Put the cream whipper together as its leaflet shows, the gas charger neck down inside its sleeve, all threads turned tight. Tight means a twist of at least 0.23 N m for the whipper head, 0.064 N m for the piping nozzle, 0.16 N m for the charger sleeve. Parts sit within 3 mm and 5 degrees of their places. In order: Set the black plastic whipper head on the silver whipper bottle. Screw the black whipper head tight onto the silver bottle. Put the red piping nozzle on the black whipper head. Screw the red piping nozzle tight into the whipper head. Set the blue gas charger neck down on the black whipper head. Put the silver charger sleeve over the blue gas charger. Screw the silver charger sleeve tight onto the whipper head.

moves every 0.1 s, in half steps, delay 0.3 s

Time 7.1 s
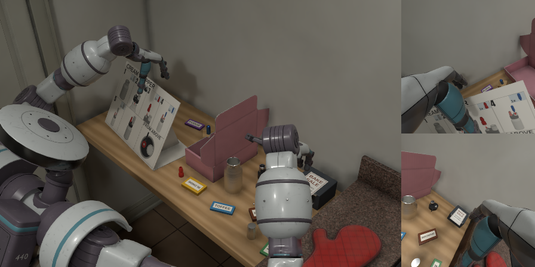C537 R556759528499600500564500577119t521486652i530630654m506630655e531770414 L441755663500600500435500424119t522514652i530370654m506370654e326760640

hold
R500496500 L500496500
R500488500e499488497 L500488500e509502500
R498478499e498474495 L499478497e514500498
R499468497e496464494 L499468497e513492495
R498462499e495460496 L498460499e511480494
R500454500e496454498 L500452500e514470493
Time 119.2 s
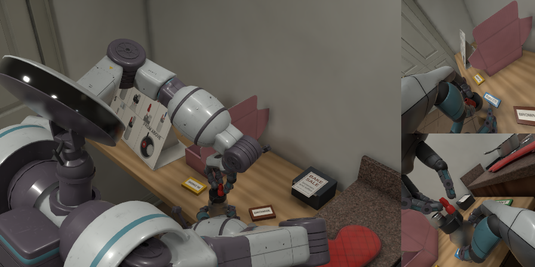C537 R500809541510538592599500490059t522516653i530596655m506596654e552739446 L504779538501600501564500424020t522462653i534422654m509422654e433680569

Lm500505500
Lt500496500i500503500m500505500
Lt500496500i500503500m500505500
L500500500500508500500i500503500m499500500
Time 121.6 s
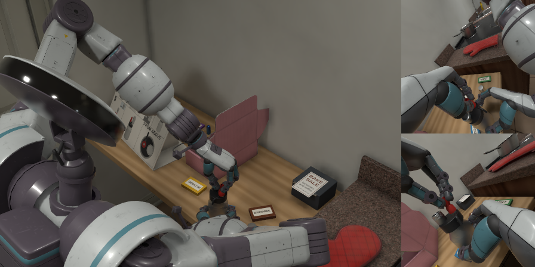C537 R500810541509538592599500490059t523517653i529597655m506596654e552739446 L503779538500600501402500520002t523452652i533430654m507429654e397647571

L502502499500520500500t501472488i498513495m500514494e490526510
Rt501535493m500489498 L501502497500520500500e474550518
L499502498498522501500i497512495
L497502499498522501500m500514493
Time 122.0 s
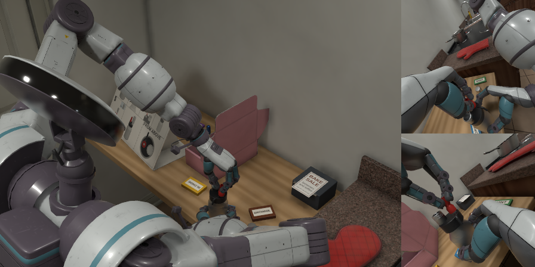C537 R500809541509538592599500490059t523516653i529597655m506596654e552739446 L503779538500600500406500534002t524452652i534430654m508429654e397648571

L498504501498526501500
L500504500498542501500
L499504498498556501500e490586514
L500504500498564501500
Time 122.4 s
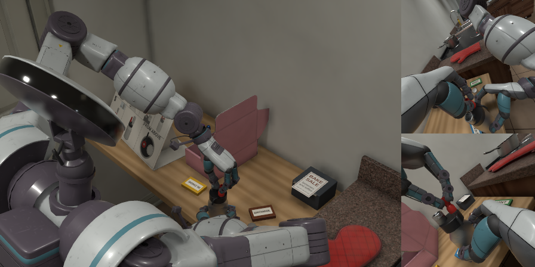C537 R500809541509538592599500490059t522517653i529597655m506596654e552739446 L503778538500600500412500548002t524452652i533430654m507430654e390660576

L500504500499578503500e539560505
L500504500499594503500e568552500
L502504499499606503500
L503502501499610503500
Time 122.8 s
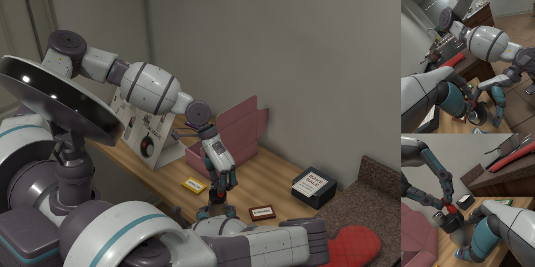C537 R500809541509538592599500490059t522517653i529597655m506596654e552739446 L502778538500600500439500579002t524452652i533430654m507430654e388676578

L503502501501610504500e611522482
L503502501502612506500e614504476
L503502498503612505500e611494471
L503502498503612505500e601480467
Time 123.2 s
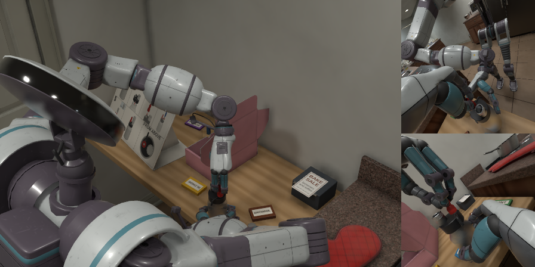C537 R500809541510538592599500490059t521516653i529596655m506596654e552739446 L502779538502600499509500600002t524452652i533430654m507430654e403686578

L503502501503612505500e593466466
L503502501502610503500e578466469
L502500499504580502500
L500500500504538502500
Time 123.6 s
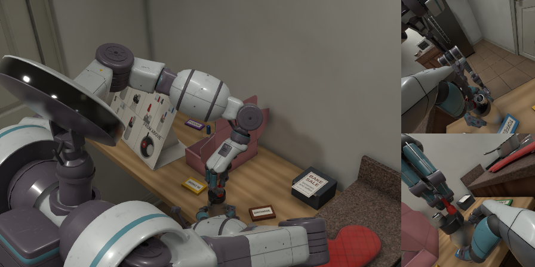C537 R500809541510538592599500490059t521516653i529596654m506596654e552739446 L503779538501600499578500563002t524452652i533430654m508430654e424685573

hold
hold
L500500500501526502500
L502500499501550502500e518486490
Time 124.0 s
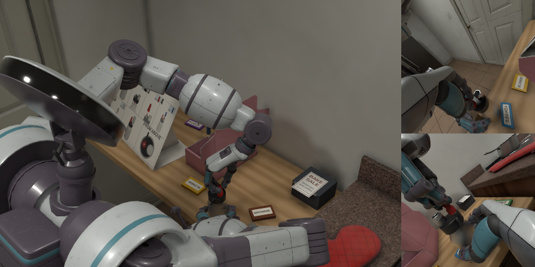C537 R500809541510538592599500489059t521516653i530596654m506596654e552739446 L503779538500600499598500522002t524452652i533430654m507430654e434681568

L501500497500540500500t499473488i498513495
L499500498502516499500
hold
Lt500473488
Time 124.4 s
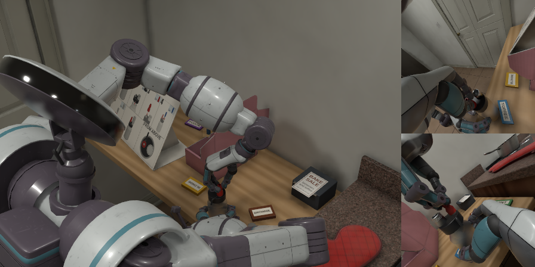C537 R500809541510538592599500489059t520516653i530596654m506596654e552739446 L503779538500600500600500501001t525452652i533429654m507431654e436680567

Rt505535493 L501500502500506500500
L502500499500528500500
L502500499500548500500e510484493
L499500498500538500500
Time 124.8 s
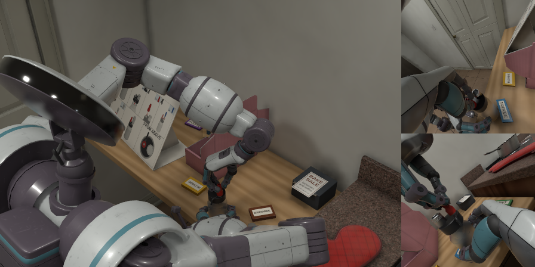C537 R500809541510538592599499489059t520516653i530596654m506596654e552739446 L503779539500600500600500498001t526452652i534430654m508431654e437679567

hold
L498500501500504500500t497476490i497511496m500509495
Lt497475489i497512495
Lt497474488m500510494
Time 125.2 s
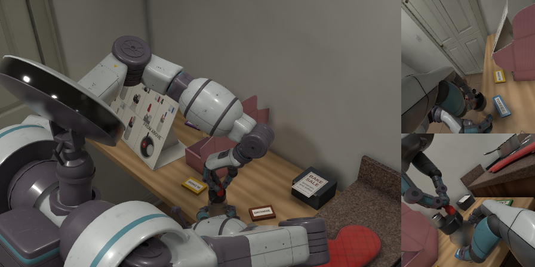C537 R500809541510538592599499489060t521516653i530596654m506596654e552739446 L503779538500600500597500474000t528451652i534430654m507433653e438677566

Lt497475489
Lt496483493i497508497m500505497
L499500498500502500500t494499498i499499499m501496500
Lt493510501i500494501m501489502
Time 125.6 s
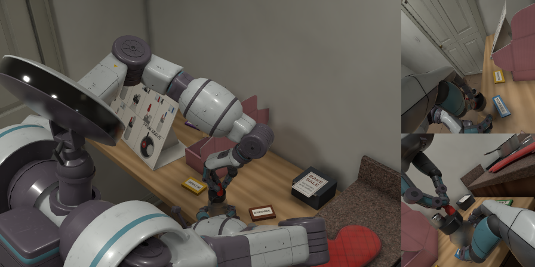C537 R500809542510538592599499489060t521516653i530596654m506596654e552739446 L503779539500600500596500474000t528450652i534429654m507433653e438676566

L500498500498494501500t493512502i500494501m501489502
L498488501500460500500t494512502i499494501m502490502
L497478502499424498500t498506501i500497501m501497501e479508512
L497478502499406498500t500501500i500499500e467508515
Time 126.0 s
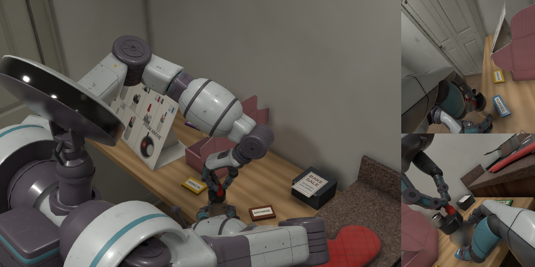C537 R500809541510538592599499489059t521516653i530596655m506596654e552739446 L503779538500600500596500473010t524456652i534425654m508426653e438676566

L497484502499402498500i500501500m500501500e457514519
L496500501499402498500t501498500e448522523
L496514501497402499500
L496524501497402499500e433528526
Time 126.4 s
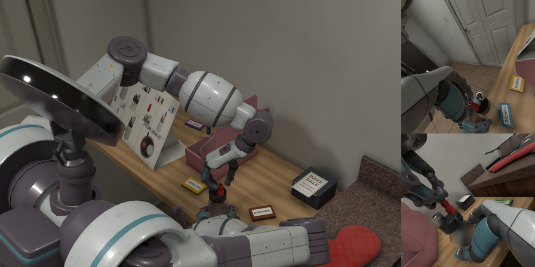C537 R501809541510538592599500490059t521516653i529596654m506596654e552739446 L503775539500600501597500525022t521464653i534421655m509421655e434678568

L497528502498408497500e429522524
L498518501498440497500
hold
hold
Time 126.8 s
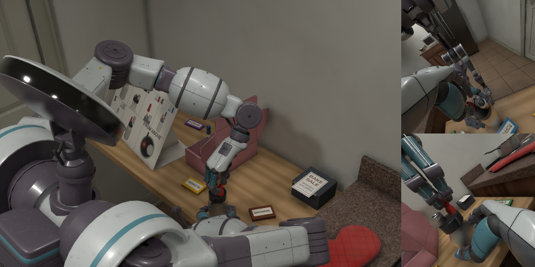C537 R500809542509538592599500490059t521516653i530596654m506596654e552739446 L502778539499600501558500582020t521462654i534422655m509421655e423683573

hold
L502500499500500500500
L500500500
L501500502t500496500i500504500m500504500
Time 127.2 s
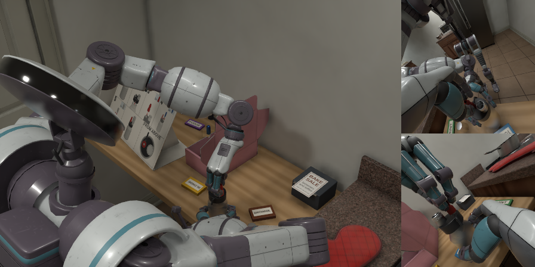C537 R500809541509538592599500490059t521516653i529596654m506596654e552739446 L502779539500600500542500591020t521462654i534422655m509421655e417684575

L504500502500502500500t500494500i500506500m500506500
L507500503t500494500i500506500
Lt500500499i500506500m500506500
Li500506499m500501499
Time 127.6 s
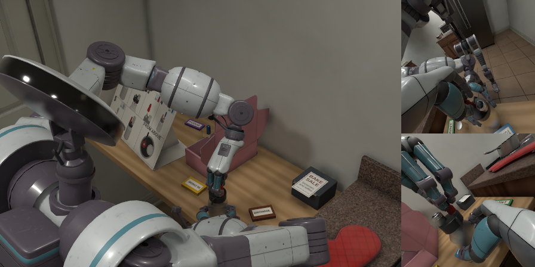C537 R500809541510538592599500490059t522516653i529596654m506596654e552739446 L502779539500600500542500591016t522460654i534424655m509423655e417685575

Li500507499
Lt500492498i499503499m499504498
Lt501481495i498505498m499509497
Lt502478493i498507496m499511496
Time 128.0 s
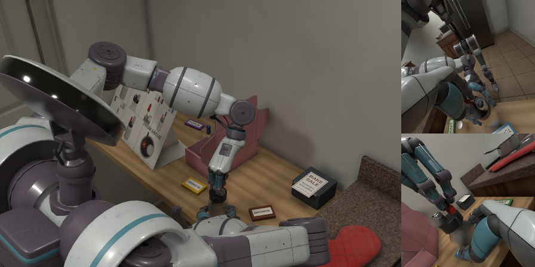C537 R501809542509538592599500490059t522516653i529596655m506596654e552739446 L503780539500600500543500590011t522460653i534431655m509426655e418685574

Lt502477492i498510496m499512495
L500500500500522500500
L500500500500560500500e550494485
L502500499500588500500t502477492i498510496m500513494
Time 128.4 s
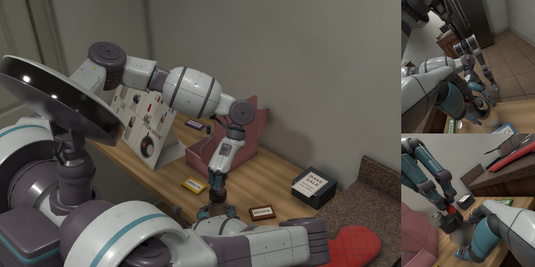C537 R501809541509538592599500490059t522516653i529596655m506596654e552739446 L503780539500600500543500590006t522457653i533432654m509427655e418685574

L504500499501600502500t501475490i497511495m500514493e573482472
L504498499502580503500t499472488i497513494m499514493
L502498499502542503500t498470488i497514494m499514493
Lt496471488
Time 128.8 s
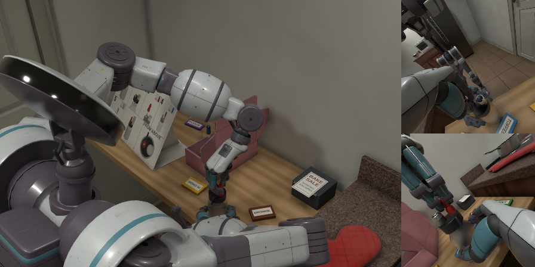C537 R500809542510538592599500490059t522516653i529596654m506596654e552739446 L503780539501600499578500563004t526456653i534433654m509429654e425684572

Lt495472488
hold
L500500500500502500500t497486495i498508497m500507497
L502500499500504500500t501500500i499500500m500501500
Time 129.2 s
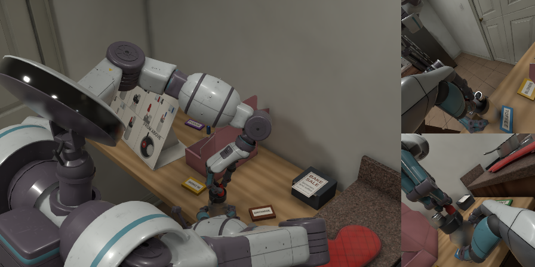C537 R500809541510538592599500489059t522516653i529596654m506596654e552739446 L503780539500600500592500540003t528454652i534432654m508430654e432682569

Lt500501500i500499500m500499500
hold
L498500501t499500500i500499500m500499500
Lt499500500m500499500
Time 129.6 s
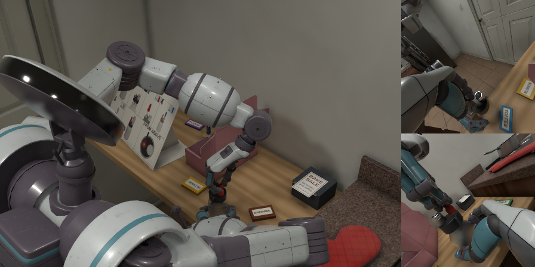C537 R500809542510538592599500489059t522516653i529596655m506596654e552739446 L503780539500600500592500539005t529456653i534431655m508430654e432682569

L500490500t498504500i500495500m500495500
L499470498500498500500t495509500i500487500m500490500
L500444500502484499500t494510500i499489500m501490500e482468505
L498422501501462497500t495505500i499494500m501495500e465460512
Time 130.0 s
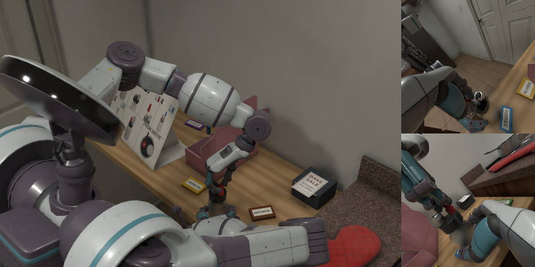C537 R500809542510538592599500490059t522516653i529596655m506596654e552739446 L503779539500600500592500538008t529457653i534429655m508428654e432682569

L492410513499440498500e440460519
L480410535498426497500e413464525
L470418562498420497500e393468527
L460432580498420497500e382478525
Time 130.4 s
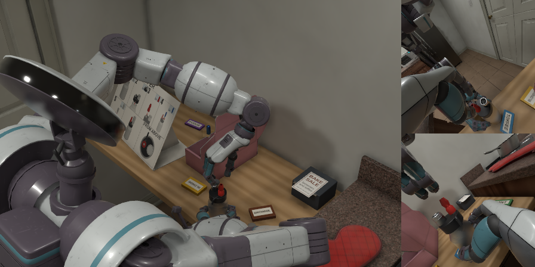C537 R501809541509538592599500490059t522516653i529596654m506596654e552739446 L503767539501600501584499554028t522466653i534418655m509418654e429677570

L454448589498420497500e377488521
L452454593498418497500e375490515
L452464596499420496500e377494508
L453466598501420497500e383496502
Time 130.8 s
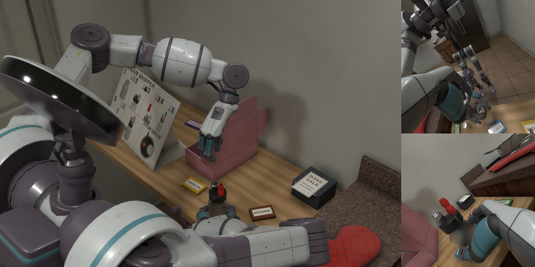C537 R500809542509538592599500490059t522516653i529596655m506596654e552739446 L497751552502600501542498591028t522466653i533418655m509418654e409670575

L457472600501420497500e391498497
L460476602502420496500e402500494
L468478606502420496500e411496490
L474482607503420498500e427496489
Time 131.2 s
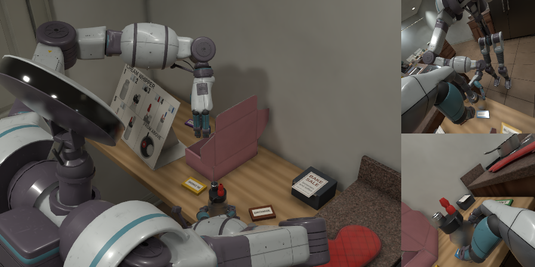C537 R500809542509538592599500490059t522516653i529596655m506596654e552739446 L487743573502600502485498599028t522466653i533418655m509418654e384668577

L483484611503422498500e444494489
L492488609505422497500e457490490
L499496612504420499500e473488492
L506498612504420499500e489486495
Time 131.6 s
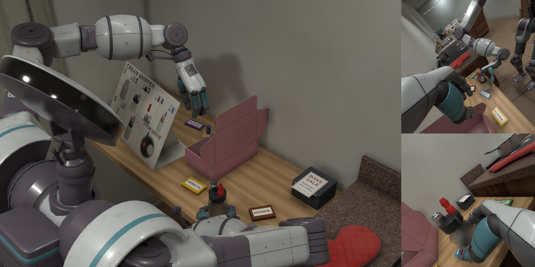C537 R500809542509538592599500490059t522516653i529596655m506596654e552739446 L481739595500600504433497574027t522466653i533418655m509418654e366668576

L515498611506420498500e505478497
L519506610507420500500e517486500
L525508608507420500500e532492505
L527518607506420501500e547502509
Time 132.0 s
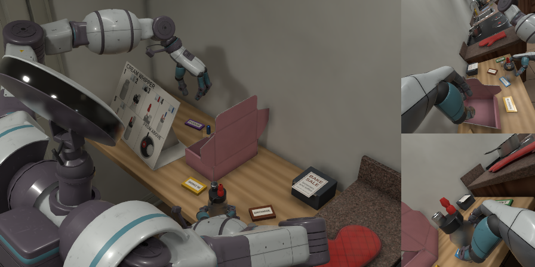C537 R500809542509538592599500490059t522516653i529596655m506596654e552739446 L481738618497600504403496526027t522466653i533418655m509418654e361665574

L528530605506420501500e558508511
L528542602507420503500e570514510
L527560590507420503500e579518509
L524574578507420503500e583532509
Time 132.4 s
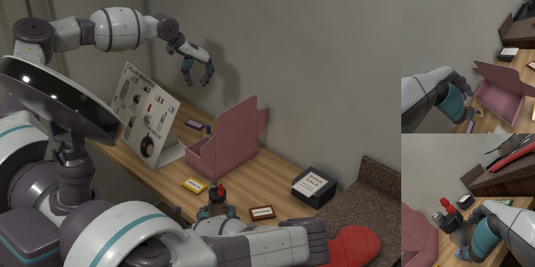C537 R500809541510538592599500490059t522516653i529596655m506596654e552739446 L486741641493600503405495469027t522466653i533418655m509418654e368664575

L519590560507422503500e587538506
L514602541507422503500e585552505
L511608524505420504500e589556500
L507616510505420504500e596558495
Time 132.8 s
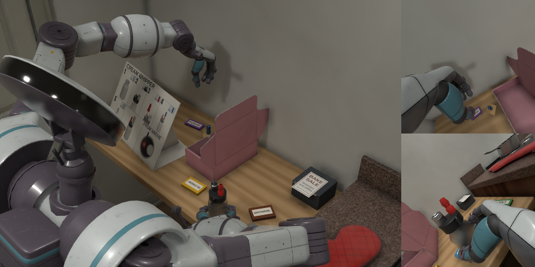C537 R500809541510538592599500490059t522516653i529596655m506596654e552739446 L490754658491600498438493422027t522466653i533418655m509418654e383669577

L507612503505426504500e600558490
L504608499503434505500e598564484
L503598498502452503500
L503582498502478503500
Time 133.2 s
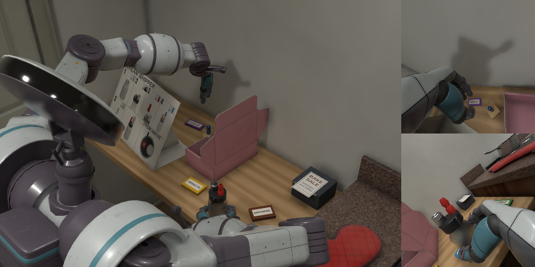C537 R500809542510538592599500490059t522516653i529596655m506596654e552739446 L491776663491599493490492401027t522466653i533418655m509418654e401680578

L502560499
L501546497
L501532497
hold
